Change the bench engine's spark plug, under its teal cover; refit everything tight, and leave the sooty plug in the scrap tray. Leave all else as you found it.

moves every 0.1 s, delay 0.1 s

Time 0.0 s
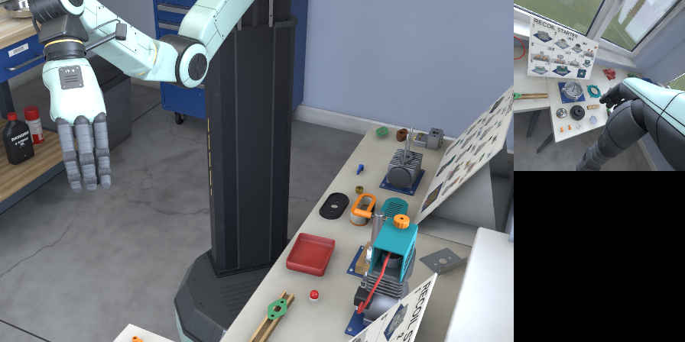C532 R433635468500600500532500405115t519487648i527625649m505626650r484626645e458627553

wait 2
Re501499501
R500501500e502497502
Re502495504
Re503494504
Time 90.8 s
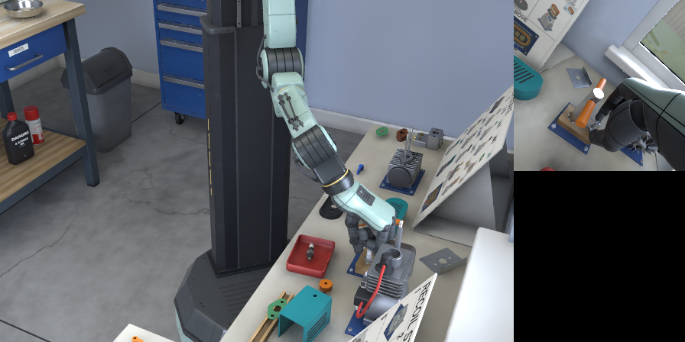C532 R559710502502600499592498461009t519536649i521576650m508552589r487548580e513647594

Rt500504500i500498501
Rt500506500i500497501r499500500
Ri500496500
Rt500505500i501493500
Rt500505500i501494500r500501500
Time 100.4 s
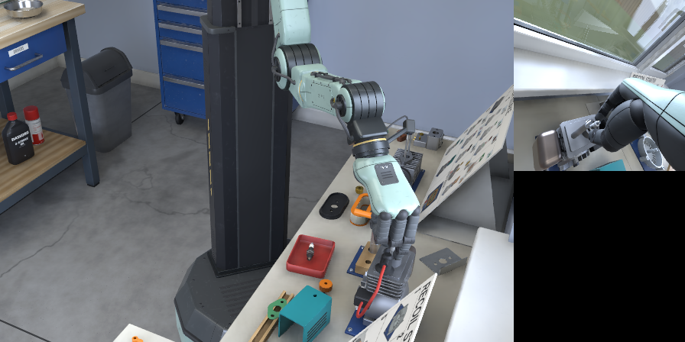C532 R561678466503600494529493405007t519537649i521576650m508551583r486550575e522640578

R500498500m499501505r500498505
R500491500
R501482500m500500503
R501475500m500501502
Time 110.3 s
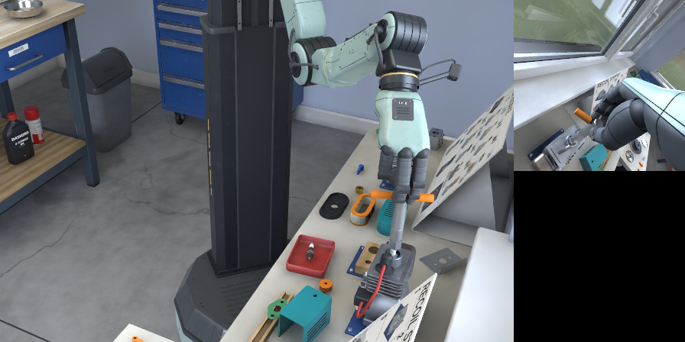C532 R562649467499600496492496400011t520541648i531572650m508571650r486551567e531633569

R500504500
R500503500
R500503500
R500503500
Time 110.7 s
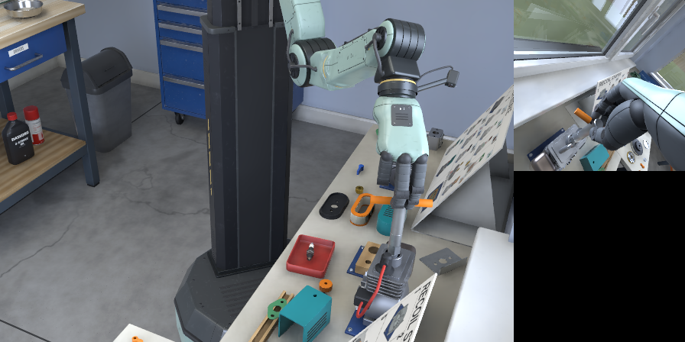C532 R562652467499600495493495400011t520541648i531572650m508571650r486551567e530634571

R499503500
R499505500t501516495m499491496
R500507500
R500505501
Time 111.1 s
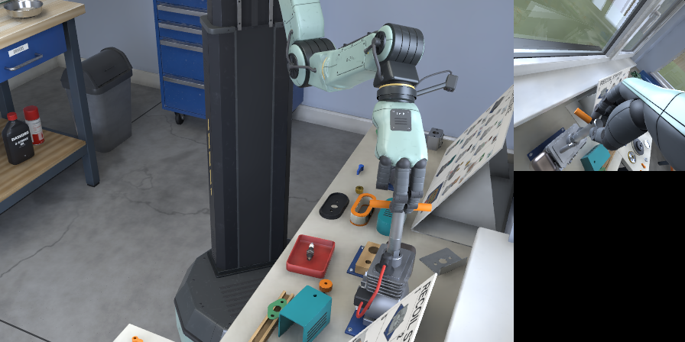C532 R561654467499600495493495400011t520541648i531572650m508571650r486551567e530634572

hold
hold
hold
R500503500t501520493i498489496m500490495
R500506500t501519494i498490497m500491496
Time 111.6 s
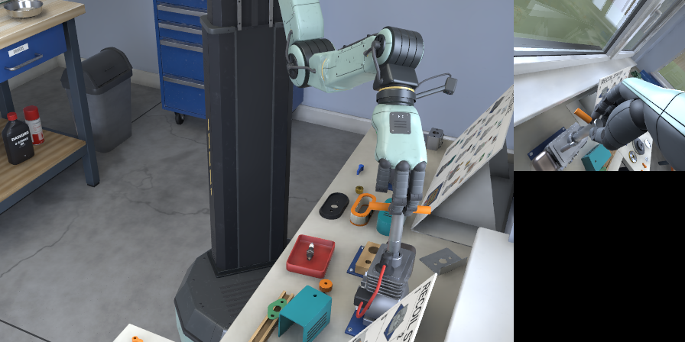C532 R561656467499600495493495400011t520541648i531572650m507571649r486551567e530635573

R500504500t500506498i499497499m500497499
R500500500t500499500i500501500m500501500
R500498500
R499499500t500499500i500501500m500501500
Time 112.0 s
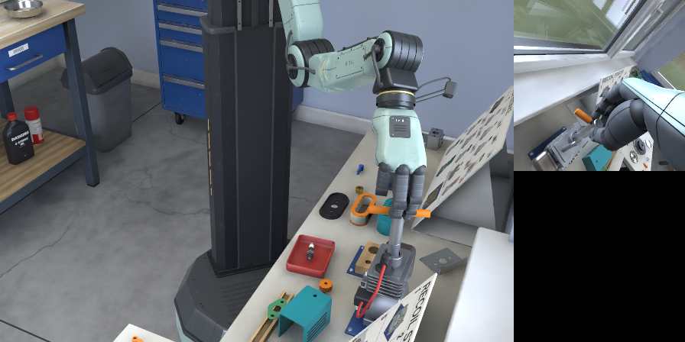C532 R562657467499600495493495400014t520539648i531573650m508572650r486551567e530635573

R495507499503499499500i500501500m500501500
R490514500505498499500t500497500i500503500m500503500
R484510506503496499500t500493500i500507500m500508500r500499504
R480504516501495499500t500489500i500512499m500511500r500499506
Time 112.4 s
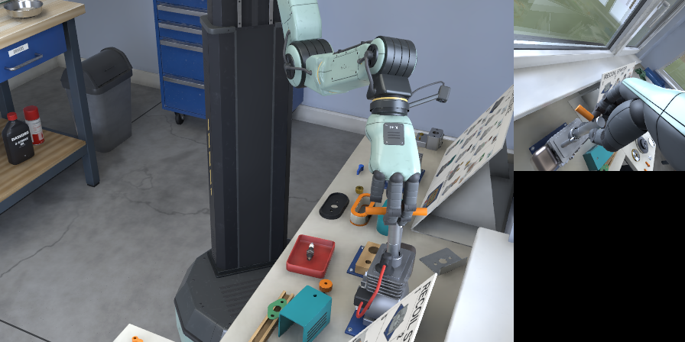C532 R557660468500600500496500400021t520536648i531577650m508576650r486551568e527636573

R483500529500494500500t500488500i500511500m500512500r500499506
R491499539500493500500t500488500i500511500m500511500r500499507
R507500541500493500500t500489500i500512500m500511500r500499506
R522500535500493500500t500489500i500514499m501511500r500499505
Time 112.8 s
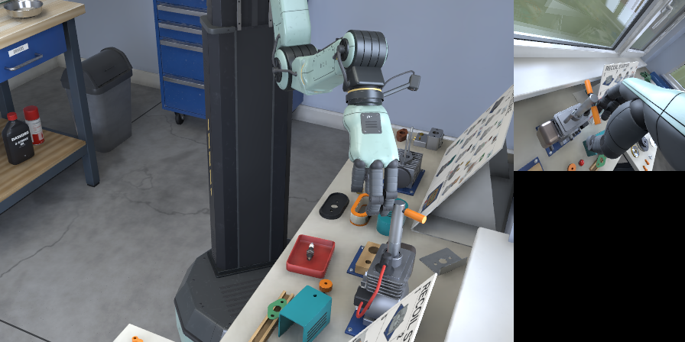C532 R553660481501600499505499400048t519523648i531591650m508589650r487549576e522641582

R534500518501493500500t500489500i500515499m501511500r500499503
R538501498501493501500t500488500i500516499m500511500
R529500479501493500500t500488500i500516499m500511500
R515500468501493500500t500489500i500515498m500511500
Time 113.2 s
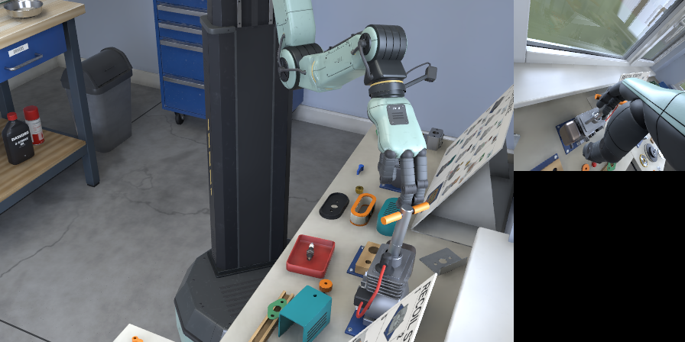C532 R568661484500600500517500401082t519507648i531614649m508604650r487548580e527641583

R495500464500493499500t500489500i500508500m500513500
R476500467500493499500t500492500i500500501m500512499
R461499478500493499500i500495502m500510499
R454499492499493499500
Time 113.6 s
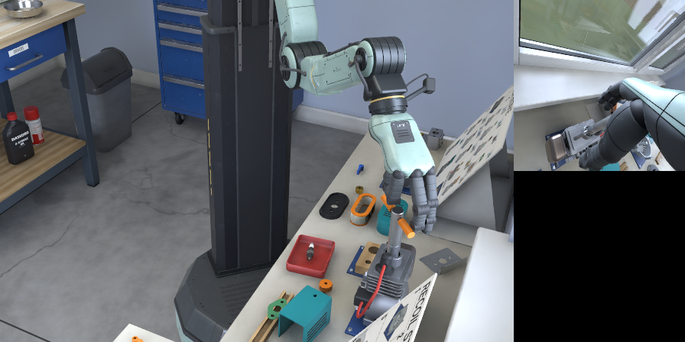C532 R560661471500600501528501404104t519496648i531619649m508619649r487548580e524637574

R457500511499494500500
R466500527500494500500m499500500
R483500537500493500500m499498501
R501500540500493500500m500496501
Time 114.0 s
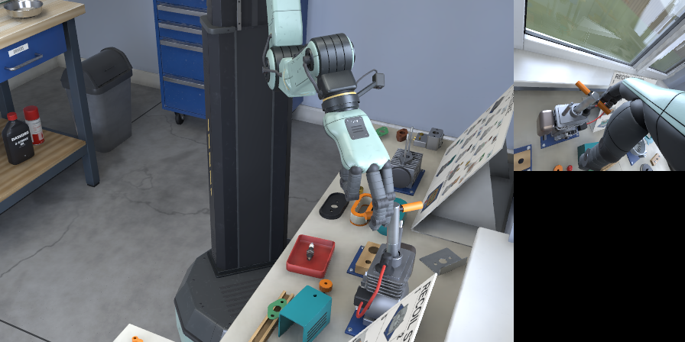C532 R546660480501600499538499407104t519496648i531618650m508621649r487548580e516642582

R520501532500493501500
R533501519501493501500i500498500m500497500
R538500500501493500500
R536500481501493500500m500499500
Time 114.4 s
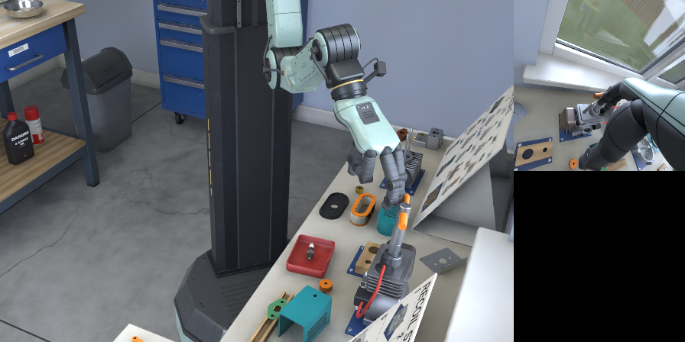C532 R558660489500600499548499412101t519496648i530615650m508617650r487548580e519644586

R523500466501493500500
R506500458500493499500i500501500
R486500458500493499500
R469500466500493500500
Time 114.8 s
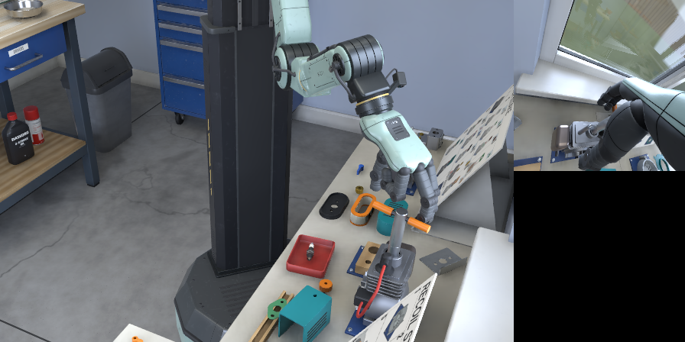C532 R562661472500600501557501418101t519496648i531616650m508617650r487548580e521636571

R458499482499493499500
R454499500499493499500
R461499520499494500500
R474500533500494500500
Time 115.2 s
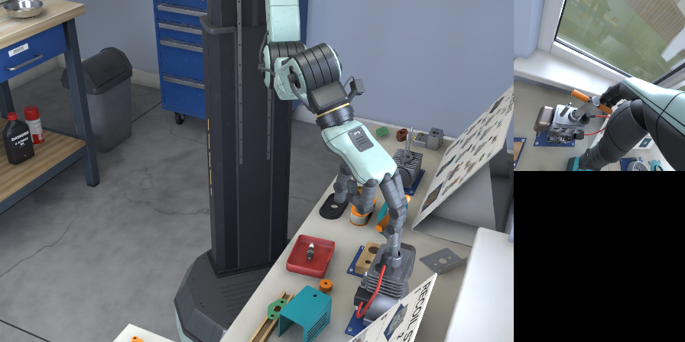C532 R543660471501600500566499425102t519496648i531618649m508617650r487548580e513636570

R494500538500493500500
R513500537501493501500
R529501524501493501500i501498501
R536501510501493500500
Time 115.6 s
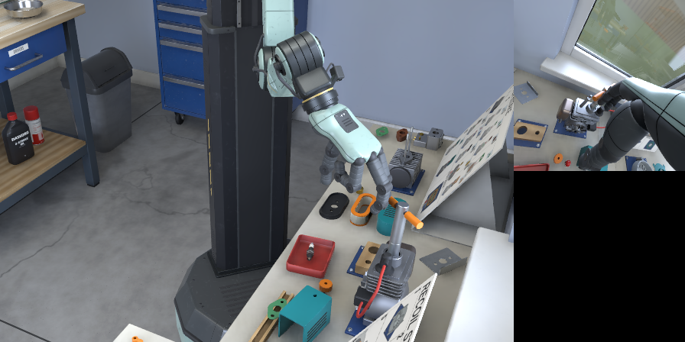C532 R545660485500600499572499431102t519496648i530617650m508617650r487548580e512641579

R524500502501495500500
R508500500
hold
hold
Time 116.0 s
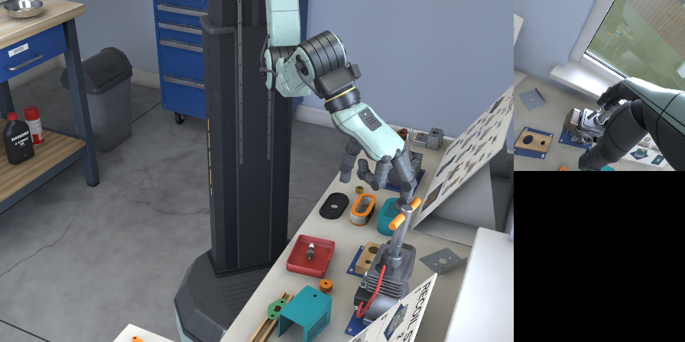C532 R553661486500600500576500435101t519496648i531616650m508616650r487548580e515641579

R500500500
hold
R503500497
R513500485500497500500
